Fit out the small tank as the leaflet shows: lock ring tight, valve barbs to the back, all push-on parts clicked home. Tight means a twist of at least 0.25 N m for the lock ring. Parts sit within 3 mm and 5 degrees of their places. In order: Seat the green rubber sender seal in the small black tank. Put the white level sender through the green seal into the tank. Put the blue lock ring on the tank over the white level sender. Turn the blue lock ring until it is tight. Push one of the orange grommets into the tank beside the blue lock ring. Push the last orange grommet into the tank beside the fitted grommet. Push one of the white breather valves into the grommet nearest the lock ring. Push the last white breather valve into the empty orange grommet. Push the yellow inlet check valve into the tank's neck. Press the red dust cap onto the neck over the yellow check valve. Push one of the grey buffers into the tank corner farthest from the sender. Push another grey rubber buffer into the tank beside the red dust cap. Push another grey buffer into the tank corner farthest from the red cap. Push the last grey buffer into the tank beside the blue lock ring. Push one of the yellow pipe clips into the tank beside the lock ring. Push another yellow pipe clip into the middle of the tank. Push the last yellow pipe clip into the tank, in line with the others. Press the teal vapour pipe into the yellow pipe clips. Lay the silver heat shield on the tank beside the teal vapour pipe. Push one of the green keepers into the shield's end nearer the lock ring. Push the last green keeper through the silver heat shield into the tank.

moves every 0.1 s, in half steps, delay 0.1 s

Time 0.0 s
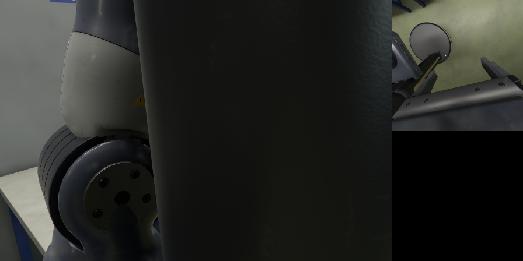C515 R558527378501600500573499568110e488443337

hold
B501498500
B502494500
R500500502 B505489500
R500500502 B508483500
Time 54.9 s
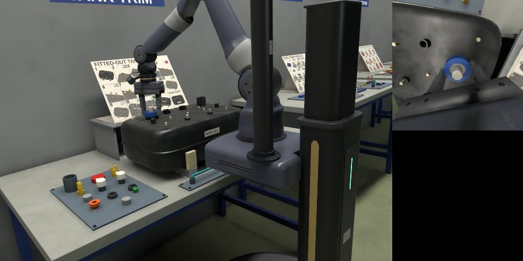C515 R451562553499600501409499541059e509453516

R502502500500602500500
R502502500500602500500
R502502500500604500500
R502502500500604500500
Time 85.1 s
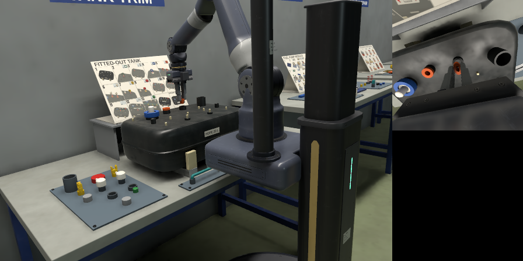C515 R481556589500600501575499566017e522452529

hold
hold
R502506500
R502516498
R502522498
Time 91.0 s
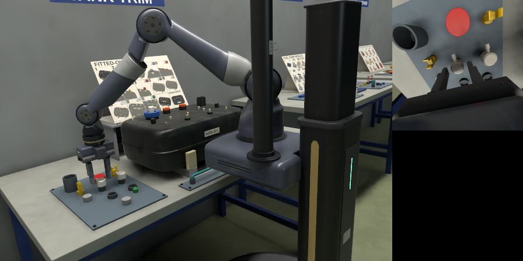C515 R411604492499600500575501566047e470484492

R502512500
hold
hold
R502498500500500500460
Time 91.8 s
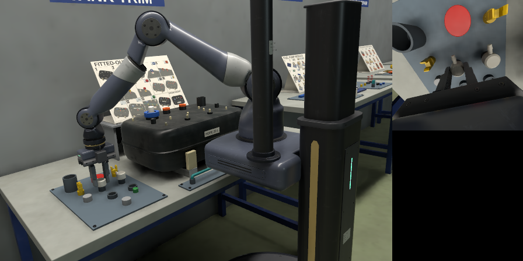C515 R411607492499600500575500566031e469486492

hold
R500478500
R500454502
R504426502
R506408504
R510398512
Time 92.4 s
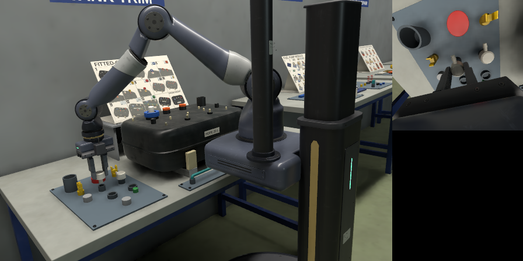C515 R410600492499600500575501566031e472480492

R516394524
R527398538
R533404550
R539414559
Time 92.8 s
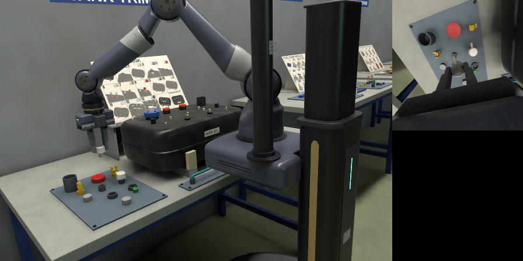C515 R413578496499600500575501566031e483467494

R545426565
R549434573
R553442579
R557450583
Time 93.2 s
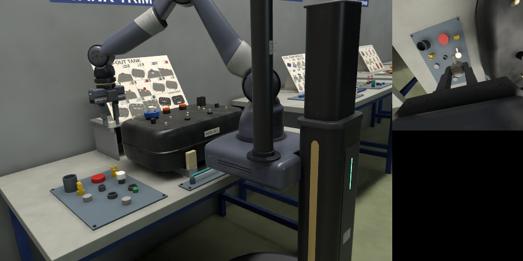C515 R423559511499600500575501566031e496457500

R557454585
R559460589
R559464589
R559468589
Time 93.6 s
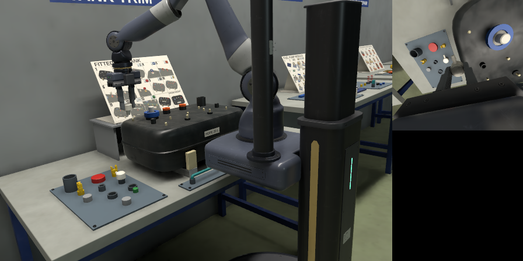C515 R435549530499600500575501566031e507451506

R561472591
R561476591
R559480591
R561488591
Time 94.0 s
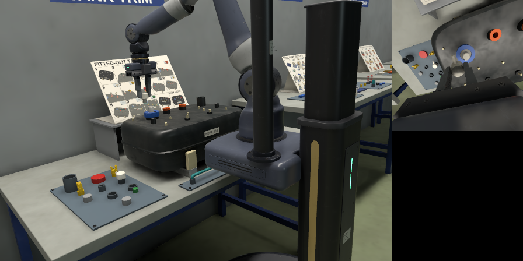C515 R447543547499600500575501566031e515448511

R561498591
R553520581
R545540567
R529546540
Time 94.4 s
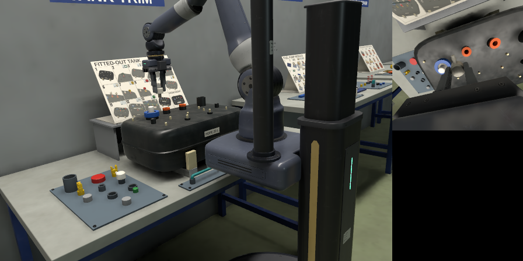C515 R460542567499600500575501566031e519449517

R510540514
R502524502
hold
hold
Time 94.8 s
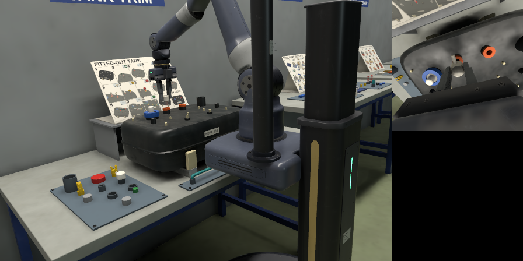C515 R465552574500600500575500566031e517451522

R502508498
R502518498
R500524498
R502524498
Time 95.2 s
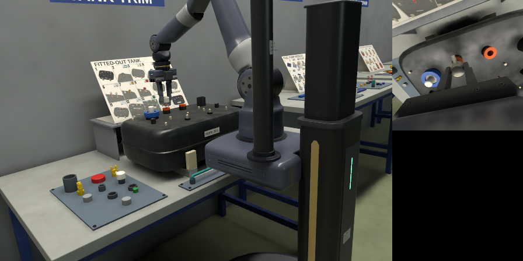C515 R465554574500600501575500566031e517451522

R502522500
R502524498
R502528498
R502526498
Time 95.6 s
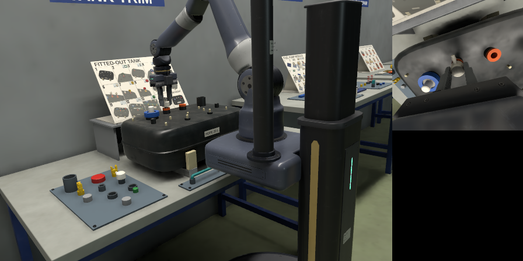C515 R464558574499600501575500566031e515453524

R502524498
hold
R502504500
R502494500
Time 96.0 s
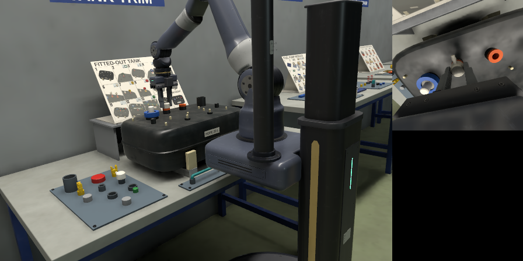C515 R464559574499600501575500566031e514453524

R502492500
hold
hold
R502494500502500500514
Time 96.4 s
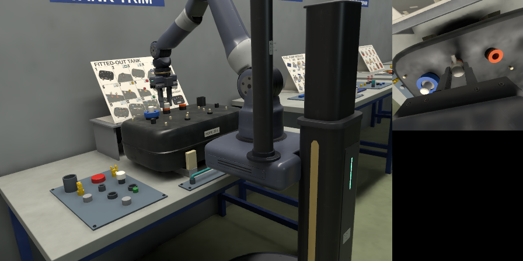C515 R464559574500600501575500566031e515453524

R502498500
hold
hold
R502496498
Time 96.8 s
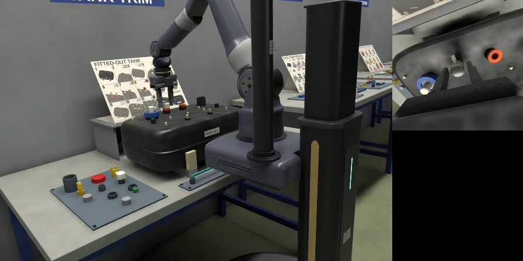C515 R464559574500600501575499566045e515453524

R502492498
R502478498
R500464496
R492448482
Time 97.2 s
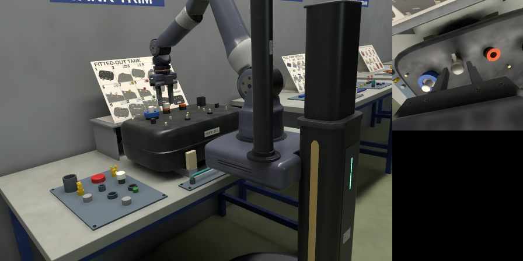C515 R465556574500600501575499566045e515452523

R479440462
R465454436
R457478419
R451496409
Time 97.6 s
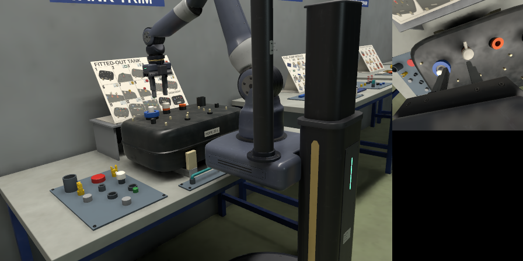C515 R458546564500600502575499566045e518449517

R453506411
R451512409
R451514409
R451520411
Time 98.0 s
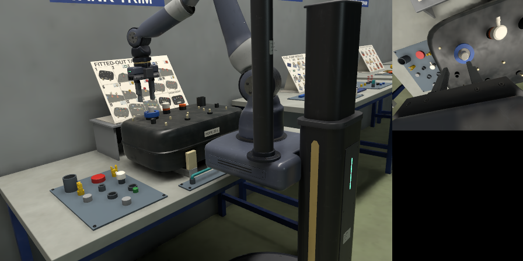C515 R447547544500600502575499566045e515448510

R453524413
R455532415
R455542417
R457554423
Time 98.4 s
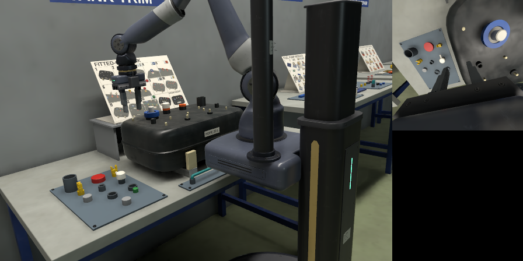C515 R437554525500600502575499566045e508451504

R463562431
R469574440
R473582450
R479592460
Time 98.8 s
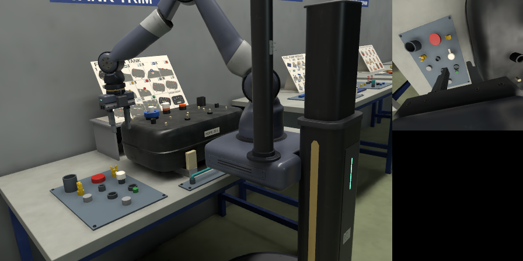C515 R428569510500600501575499566045e496457500

R486596470498498502500
R492594482
R496588490
R500568496
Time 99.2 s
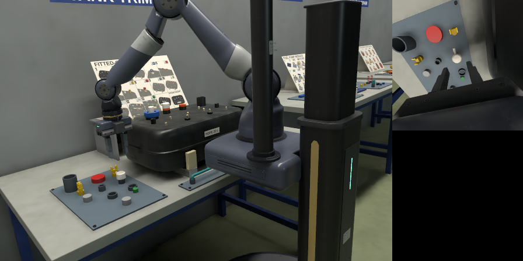C515 R425589505500600501575500566045e484467498

R502544500
R502520500
R502506500
hold
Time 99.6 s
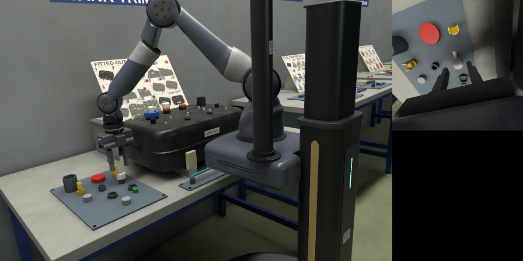C515 R425598504499600501575500566045e478473499

hold
R502508502
R502518502
R502528502
R502530502
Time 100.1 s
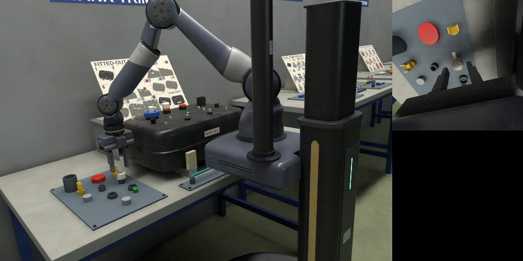C515 R425599505499600501575500566045e477474499

R502526500
R502520500
R502510500
hold
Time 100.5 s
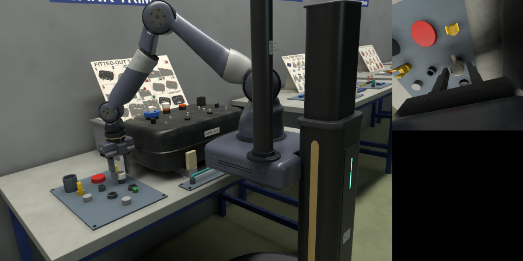C515 R425606505499600501575500566045e474478499

hold
R502498500500500500460
R502498500500500500460
R502498500500500500460
